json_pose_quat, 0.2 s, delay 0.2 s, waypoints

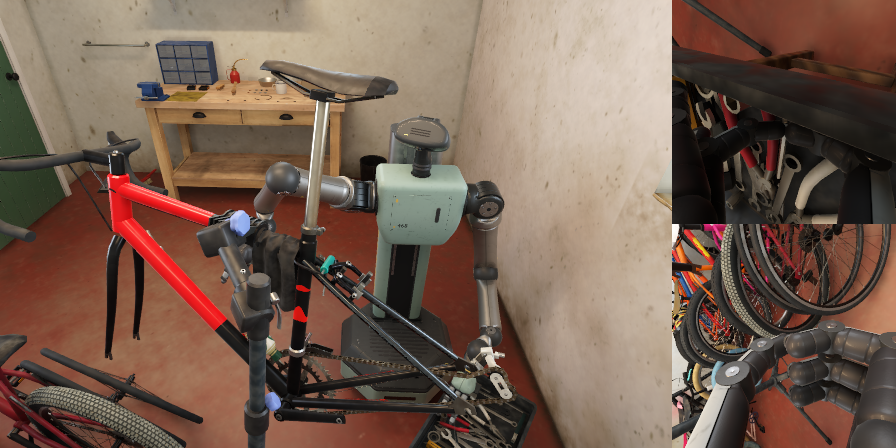R 272 -680 790, 53 -57 -63, -73 8 -68, 0, tips 0 0 145, 23 11 108, 0 11 108, -23 11 108. L 492 139 407, 43 -33 -84, -67 51 -54, 0, tips 0 10 128, 23 -86 142, 0 -6 130, -23 -77 145. Camera 1336 -249 1744, -83 -3 -55, -4 100 1
{"right": {"position": [0.272, -0.680, 0.790], "rotation": [0.051, -0.527, 0.732, -0.429], "gripper": 0.000, "thumb": [0.000, 0.000, 0.145], "index": [0.023, 0.011, 0.108], "middle": [0.000, 0.011, 0.108], "ring": [-0.023, 0.011, 0.108]}, "left": {"position": [0.492, 0.139, 0.407], "rotation": [0.124, -0.424, 0.861, -0.251], "gripper": 0.000, "thumb": [0.000, 0.010, 0.128], "index": [0.023, -0.086, 0.142], "middle": [0.000, -0.006, 0.130], "ring": [-0.023, -0.077, 0.145]}}

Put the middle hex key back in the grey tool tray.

{"right": {"position": [0.272, -0.681, 0.790], "rotation": [0.051, -0.524, 0.733, -0.430], "index": [0.023, 0.011, 0.109], "ring": [-0.023, 0.011, 0.109]}, "left": {"position": [0.488, 0.143, 0.401], "rotation": [0.122, -0.424, 0.860, -0.254], "thumb": [0.000, 0.007, 0.126], "index": [0.023, -0.088, 0.141], "middle": [0.000, -0.002, 0.128], "ring": [-0.023, -0.080, 0.144]}}
